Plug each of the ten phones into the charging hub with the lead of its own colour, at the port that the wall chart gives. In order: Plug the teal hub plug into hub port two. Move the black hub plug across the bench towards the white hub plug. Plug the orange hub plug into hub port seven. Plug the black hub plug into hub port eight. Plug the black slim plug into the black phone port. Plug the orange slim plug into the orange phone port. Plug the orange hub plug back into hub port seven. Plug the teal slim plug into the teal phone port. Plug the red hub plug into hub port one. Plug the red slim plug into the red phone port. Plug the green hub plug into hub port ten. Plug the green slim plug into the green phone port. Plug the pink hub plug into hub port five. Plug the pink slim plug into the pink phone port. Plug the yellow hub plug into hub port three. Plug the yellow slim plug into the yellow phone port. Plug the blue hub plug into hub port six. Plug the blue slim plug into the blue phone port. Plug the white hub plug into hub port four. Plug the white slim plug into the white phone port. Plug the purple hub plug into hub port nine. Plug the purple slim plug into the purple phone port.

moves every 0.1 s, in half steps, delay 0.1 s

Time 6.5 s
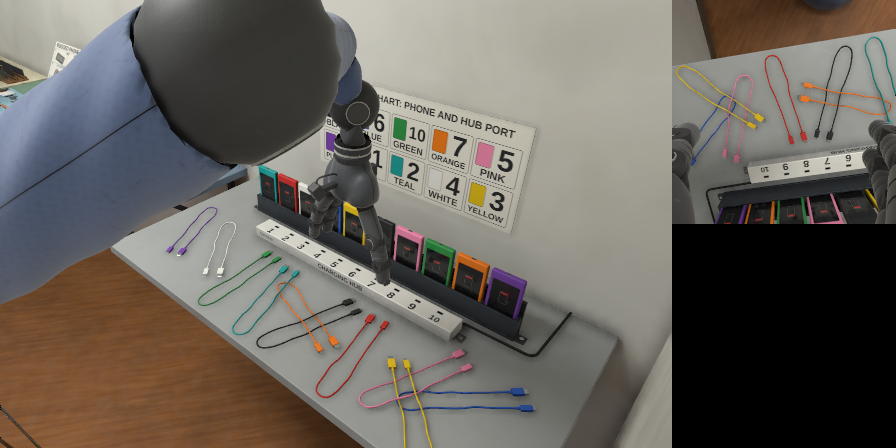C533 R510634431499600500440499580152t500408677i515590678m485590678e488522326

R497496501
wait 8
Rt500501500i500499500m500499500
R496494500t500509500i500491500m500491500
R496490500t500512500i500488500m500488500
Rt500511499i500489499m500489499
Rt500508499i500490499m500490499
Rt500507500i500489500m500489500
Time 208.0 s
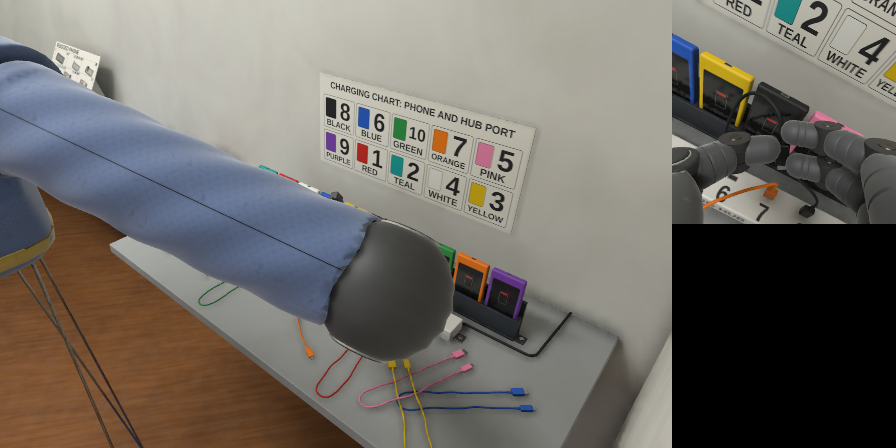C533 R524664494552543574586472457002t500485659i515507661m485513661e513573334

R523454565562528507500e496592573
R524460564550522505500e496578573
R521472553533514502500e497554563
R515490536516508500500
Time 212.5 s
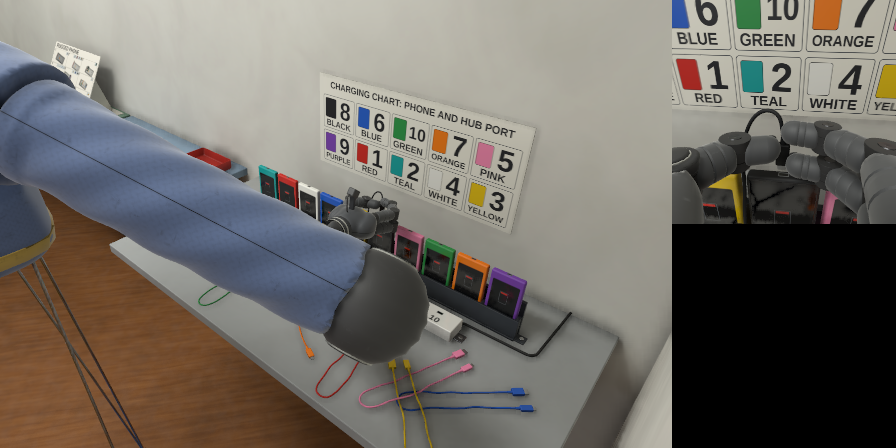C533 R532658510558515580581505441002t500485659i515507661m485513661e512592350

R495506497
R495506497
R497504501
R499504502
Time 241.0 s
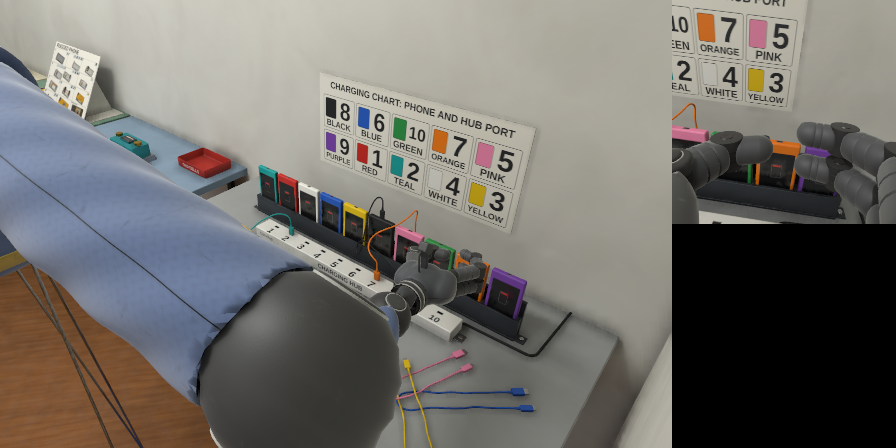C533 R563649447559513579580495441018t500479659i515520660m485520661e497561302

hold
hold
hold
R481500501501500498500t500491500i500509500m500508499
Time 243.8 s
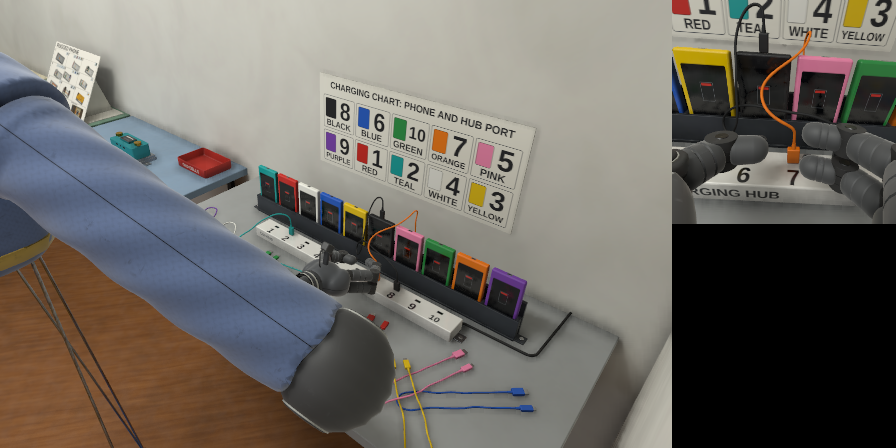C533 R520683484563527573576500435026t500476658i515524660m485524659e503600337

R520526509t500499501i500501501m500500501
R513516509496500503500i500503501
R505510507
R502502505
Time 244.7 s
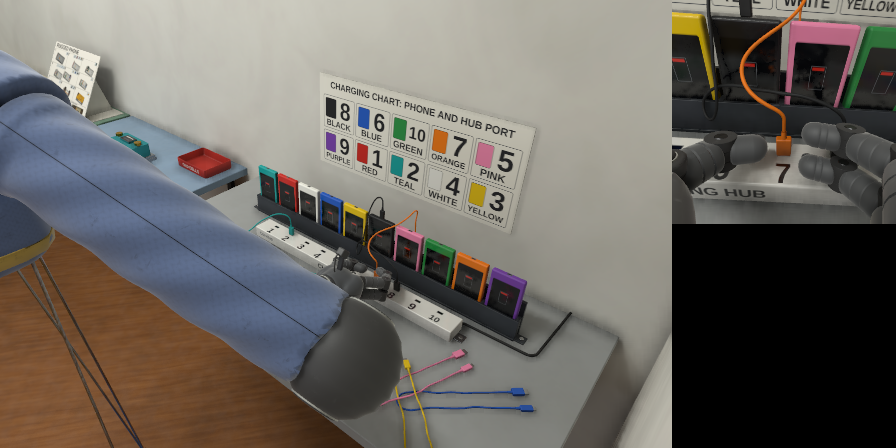C533 R526690486561533572576500435027t500474659i515524660m485524660e505599339

R505498507
R508500514
R513500518
R514500519
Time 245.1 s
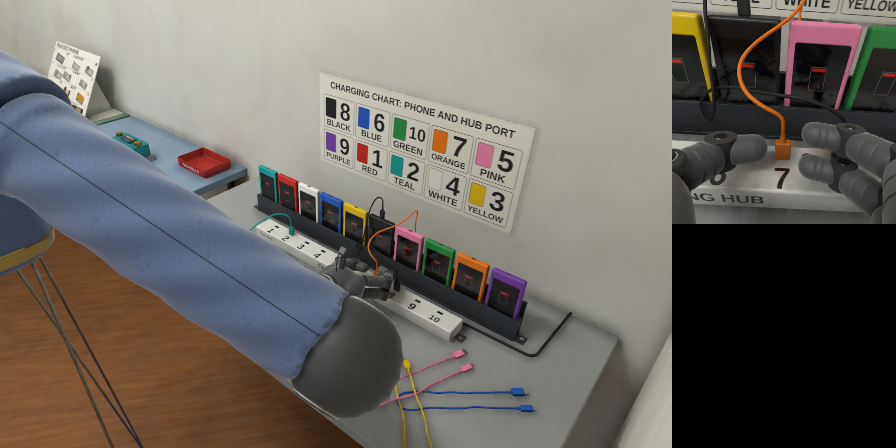C533 R528691487561533572576500435027t500474659i515524660m485524660e505600340

R515500518e507494516
R514498519
R516498520
R515498522
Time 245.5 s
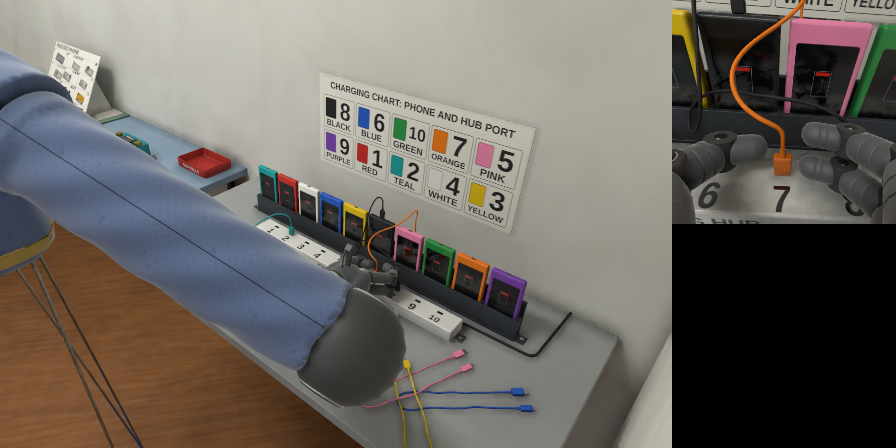C533 R531691491562533572576500435027t500474659i515524660m485523659e506600343

R520498522m500503502
R518498517m500506503
R517498511m500507504
R515498510m500508505
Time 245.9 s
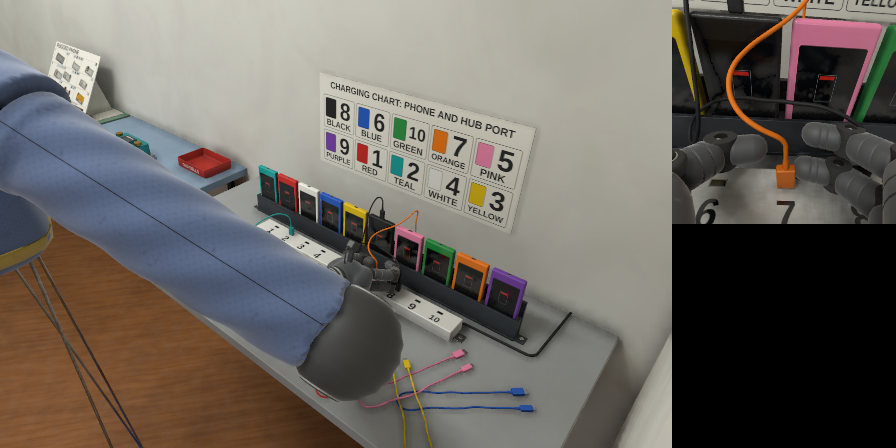C533 R532692494563533570574500433025t500474659i515524660m485519657e506601345

Rm500509505
Rm500510504
Rm500510504
R511496504t500505500i500496500m500505503
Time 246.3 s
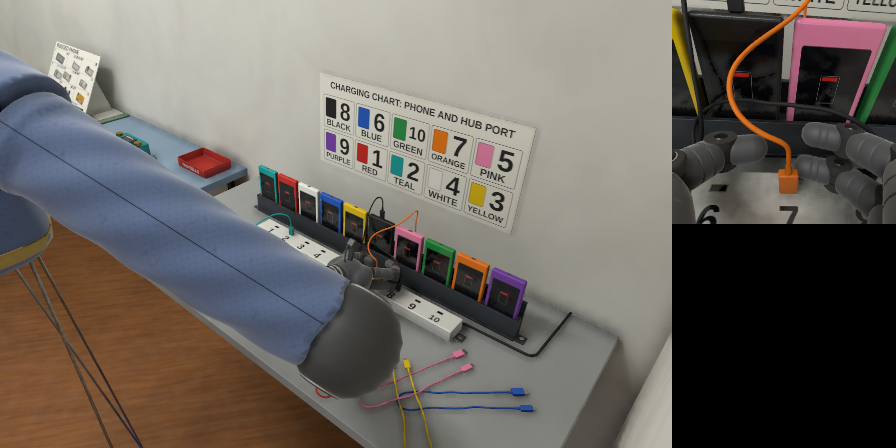C533 R533692495563534570574500433025t500474659i515524660m485520659e506601347

R506492506t500506499i500495500m500503501
R502486505t500506500m500502501
R499484506t500504500i500495500
R498486504t500503500i500495500
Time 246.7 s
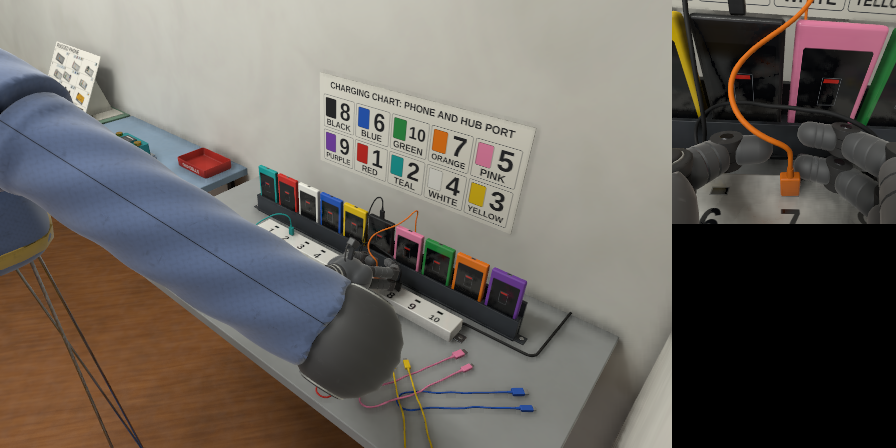C533 R533691495563533570574500433018t500480658i515520660m485520659e506601346

R497490501t500503500i500495500
Rt500503500i500495500
Rt500503500i500495500
Rt500503500i500495500
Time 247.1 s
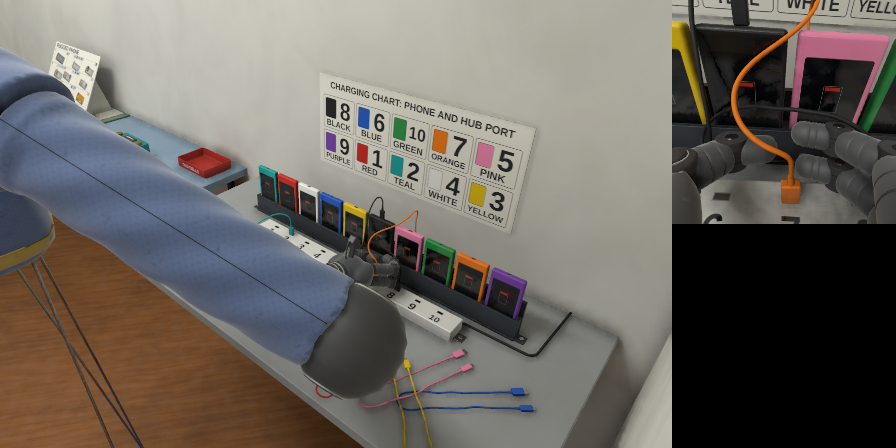C533 R533690496562533571575500434012t500483659i515515660m485521660e507600346

Rt500504500i500495500
Ri500495500
Rt500504500i500495500
Rt500504500i500495500
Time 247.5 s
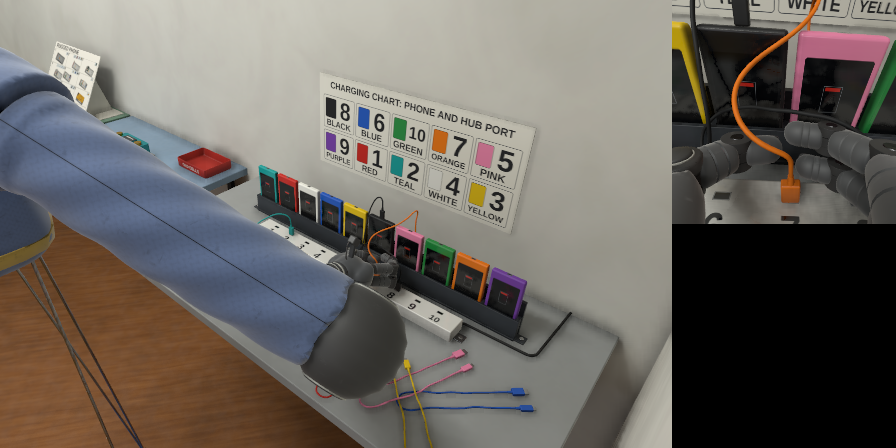C533 R533690496562533572576500435005t500487659i515509660m485521660e507600345

R497496501t500504500i500495500
R497488501t500504500
R496480500t500504500
R492472493t500505499e506482489
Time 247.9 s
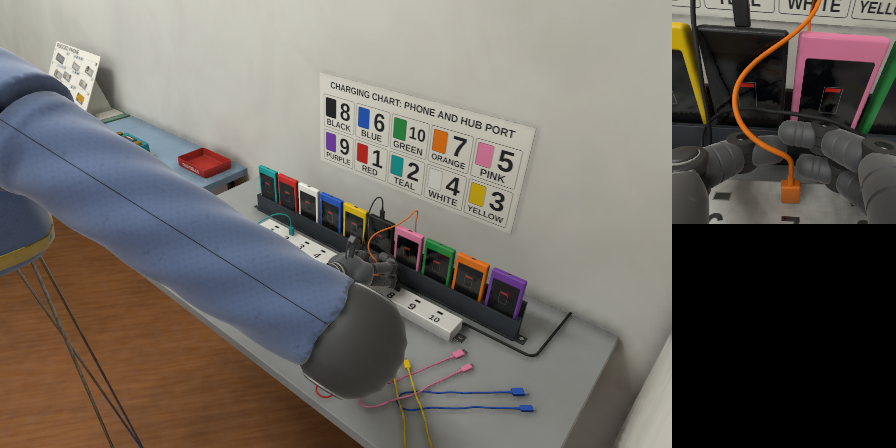C533 R533689496562533572576500435000t500491659i515504661m485522660e507600345

R486470488t500501498i500497498m500498499
R482472483t500502497i500495497m500496499
R479480479t500504496i500494496m500495498
R476484478i500494497
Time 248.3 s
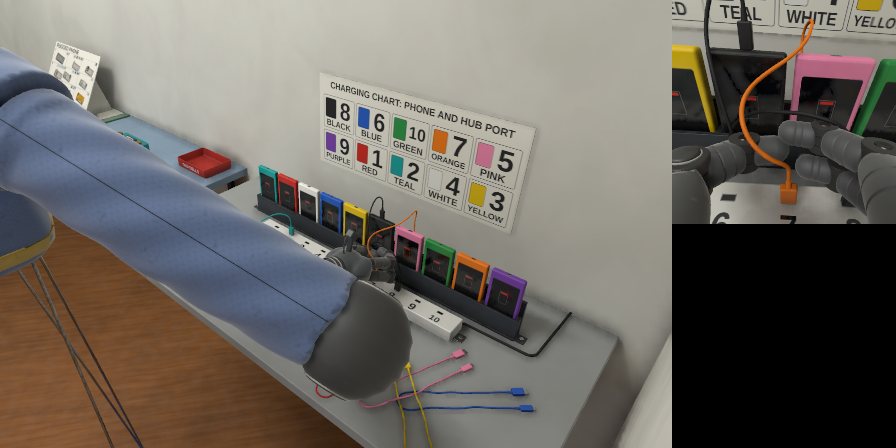C533 R531684494561533572576500435000t500492659i515504661m485520660e507597342

R476486478
R478482478m500499500
R479480479e499484481
R482474483e501482482
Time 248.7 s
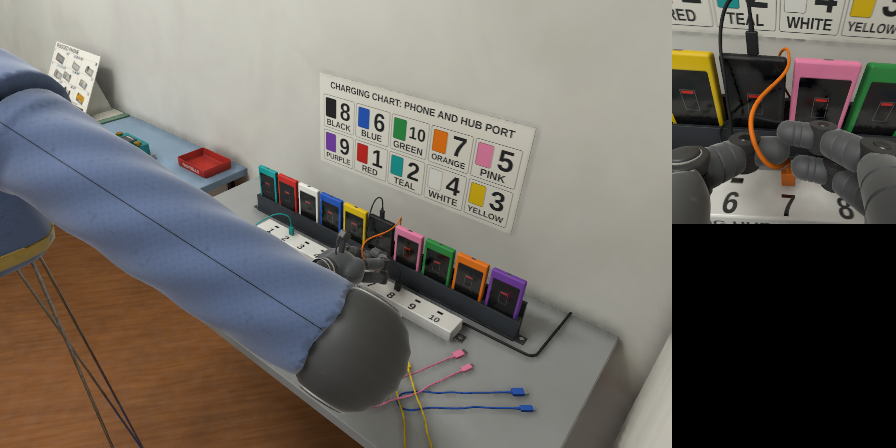C533 R527681489561533572576500435000t500493658i515503660m485517658e506595338

R484470487e501482482
R487472491
R491476491
hold
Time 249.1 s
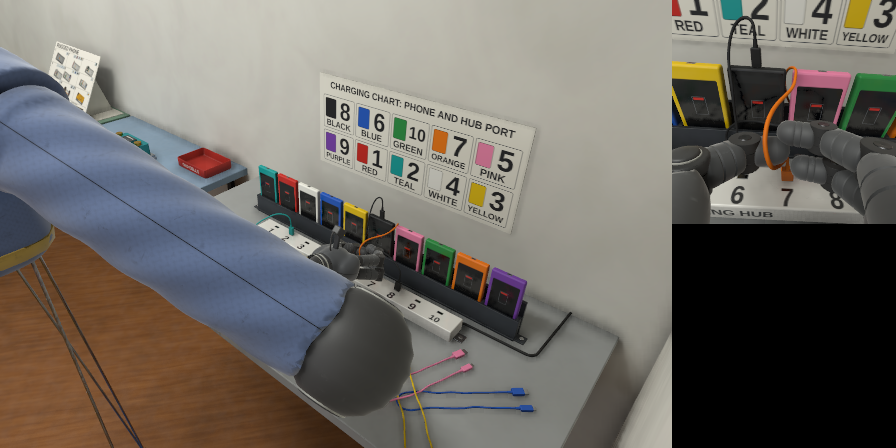C533 R524676486561533572576500435000t500493658i515503660m485517658e506592335

hold
hold
hold
R496484500
R495470497
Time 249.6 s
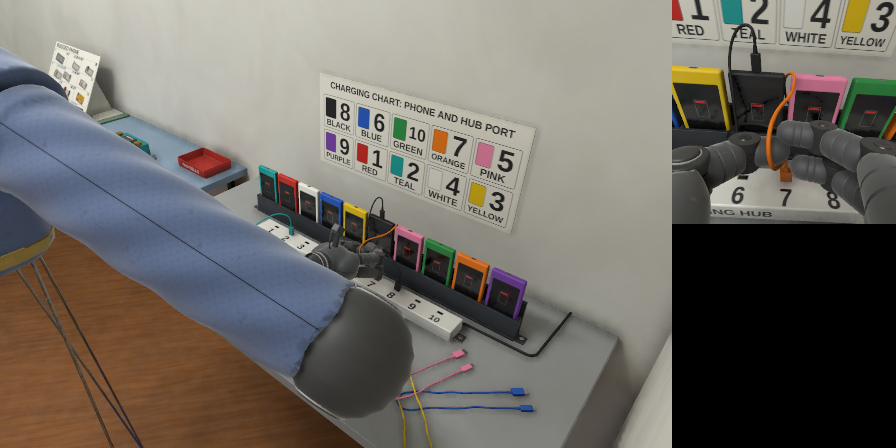C533 R524675485561533572576500435000t500493658i515503660m485517658e506592334

R495454497
R495442497
R497436496e505460478
R496434498e506458481
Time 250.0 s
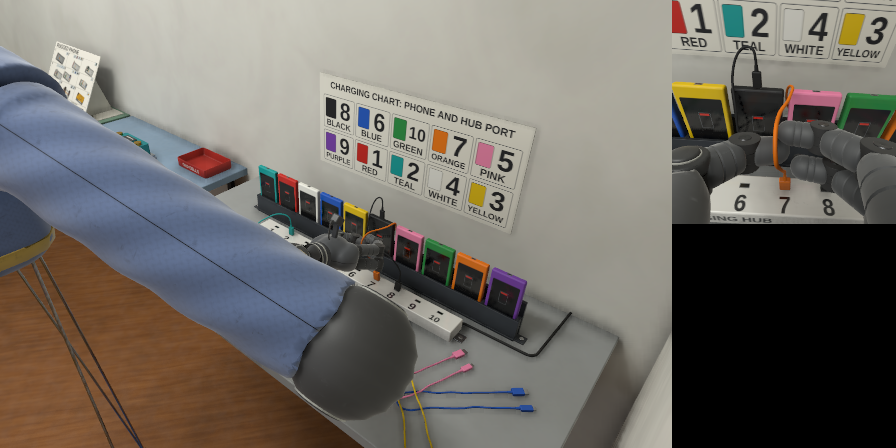C533 R524667485562533572576500435000t500493658i515503660m485517658e506588331

R498436499
R500436500
R502436501
R505438503
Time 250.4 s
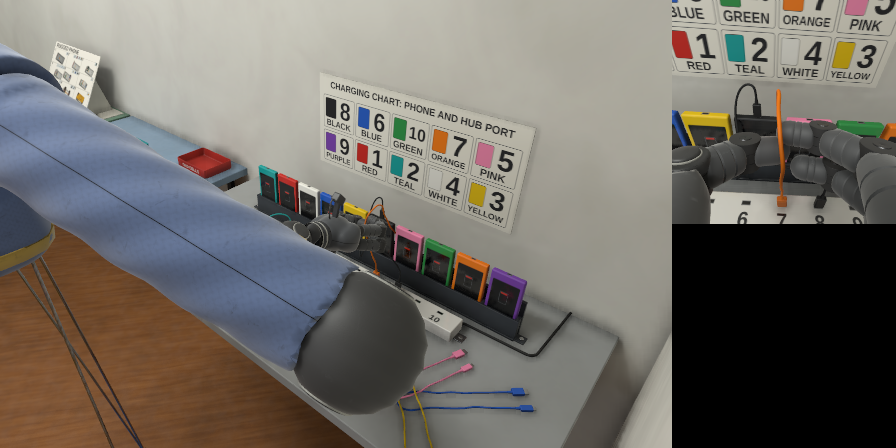C533 R524654485562533572576500435000t500493658i515503660m485517658e507581327

R506438506
R510438508e504458484
R511438509
R512440511
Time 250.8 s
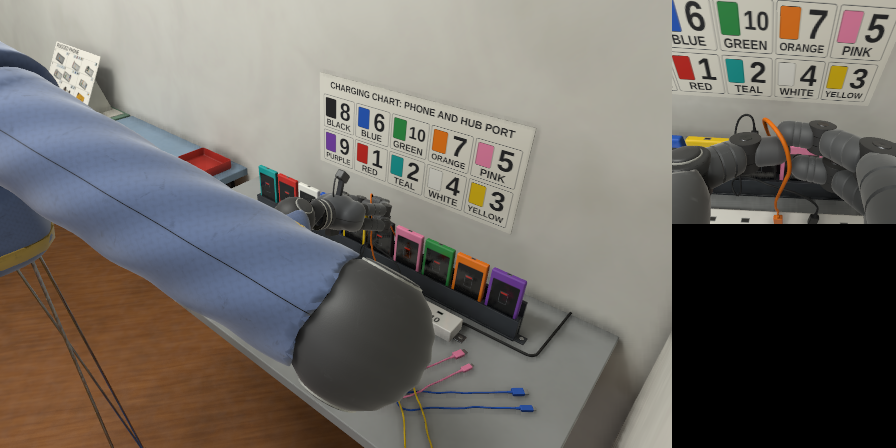C533 R526642486562533572576500435000t500494658i515503660m485517658e508574324

R516444513
R519442515
R522442519
R523448520498498499500
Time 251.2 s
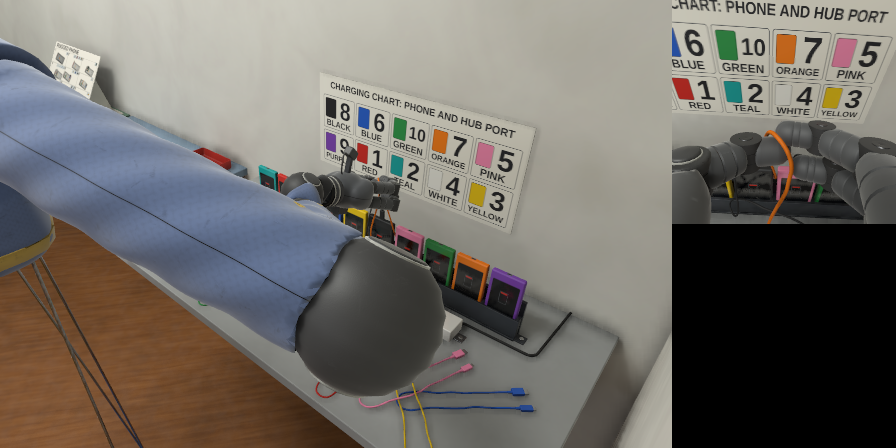C533 R530631489562532572576500435000t500494657i515502660m485517658e508568322

R528454524
R531458526
R535462528500500500500m500499500e511476513
R536464529e512478516
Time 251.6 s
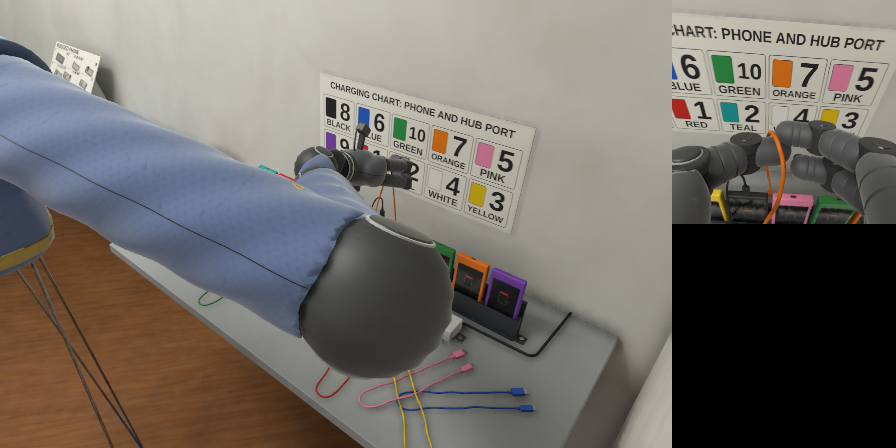C533 R536622493561533572576500435000t500494657i515502660m485517658e510564323

R532470529e508492514
R527478526e503510511
R522482519e498520504
R512488511e496522500
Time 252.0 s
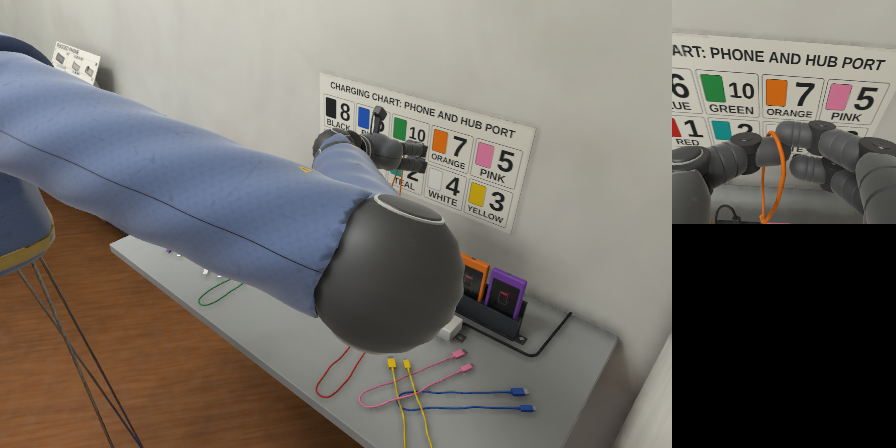C533 R544616499561532572576500435000t500494657i515502660m485516658e512563327

R504494505
hold
hold
hold
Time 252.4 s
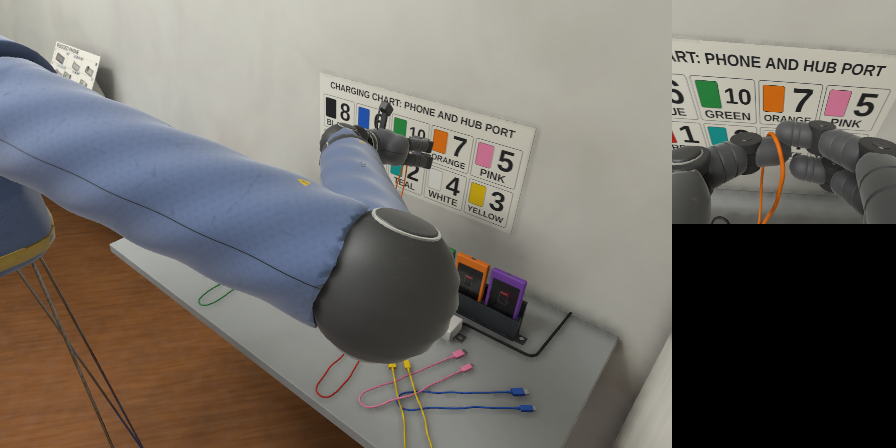C533 R546615501561533572576500435000t500494657i515502660m485516658e511565327

R496496500
hold
hold
hold
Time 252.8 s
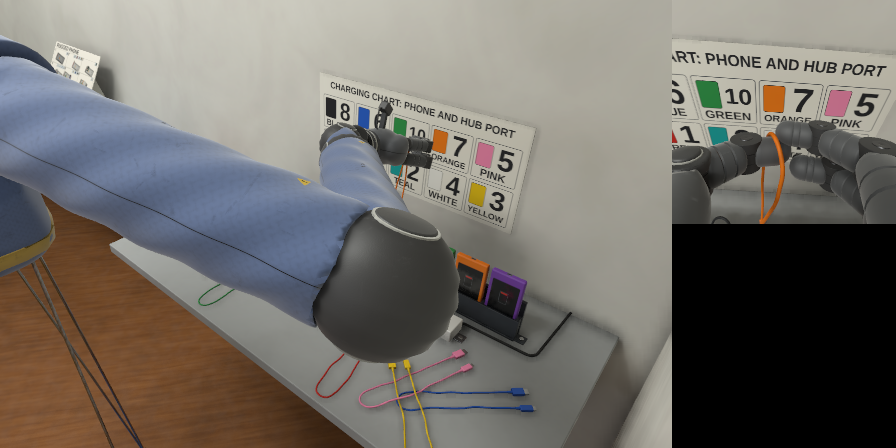C533 R546615501561532572576500435000t500494657i515502660m485516658e511565327

hold
hold
hold
hold
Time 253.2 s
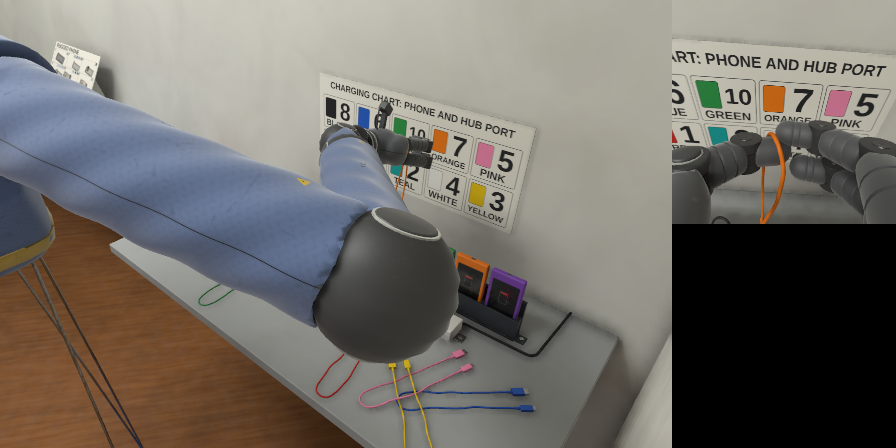C533 R546615501561532572576500435000t500494657i515502660m485516658e511565327

hold
hold
hold
R491490495495494493500
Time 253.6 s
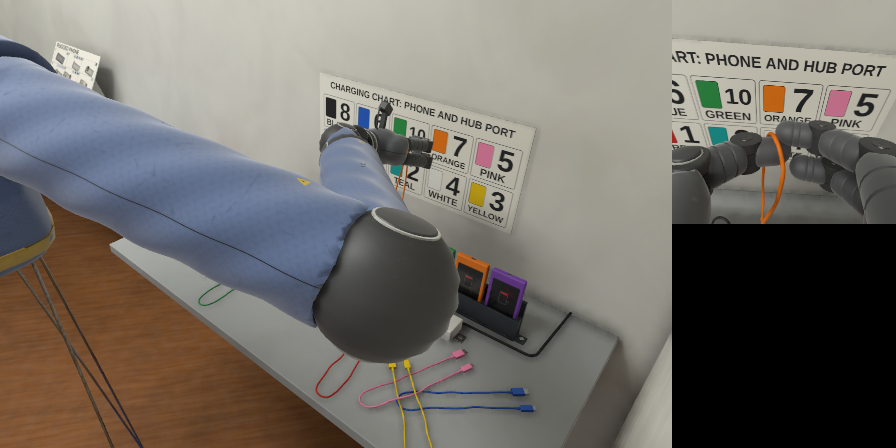C533 R546615501561532572576500435000t500494657i515502660m485516658e511565327

R485480490488486484500
R478468478484474480500
R471462470483462477500
R464464462487454479500
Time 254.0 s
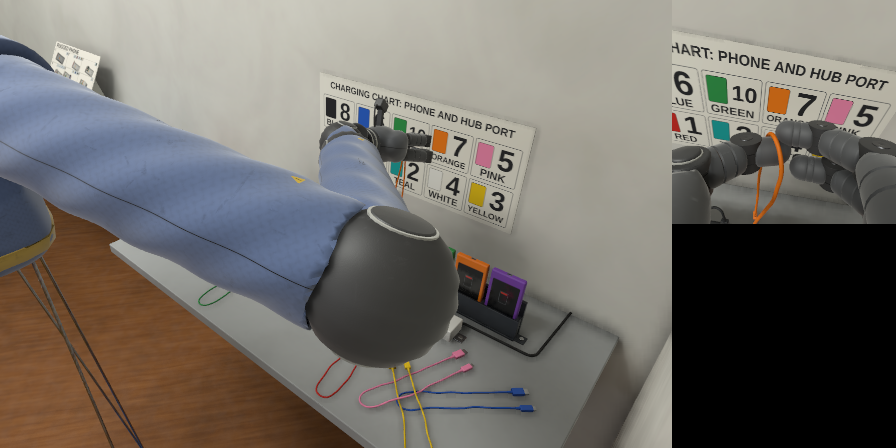C533 R544612499557532576582488443000t500494657i515502660m485516658e510562322

R461472458488450484500
R461482458484450487500
R464490462481450489500
R467496465478450490500
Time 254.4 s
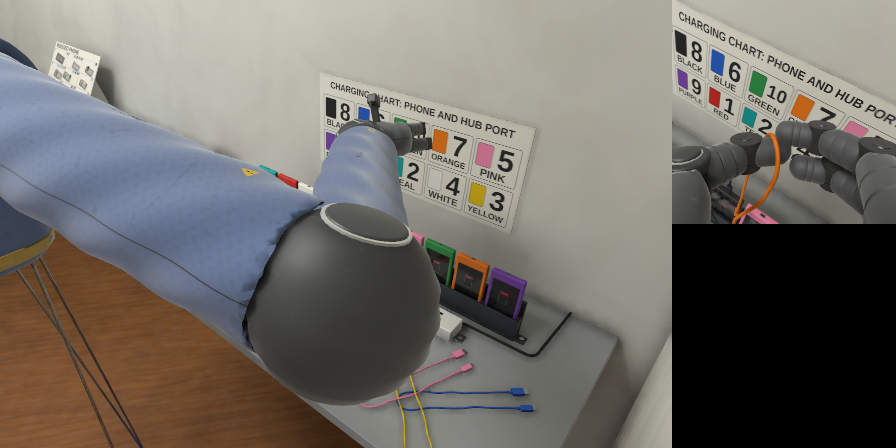C533 R536606491534534588593472475000t500494657i515502660m485516658e503553308

R470500467475452491500
R470500467475454488500
R471502470474454485500
R472504473474454481500
